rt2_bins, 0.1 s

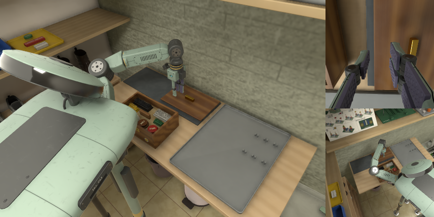R 670 -114 130, -1 1 -100, 95 -30 -1, 32. Base. Camera -162 -470 864, 64 35 -69, 41 -91 -8

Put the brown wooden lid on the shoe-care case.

0 143 118 124 128 128 127 188 128 128 128
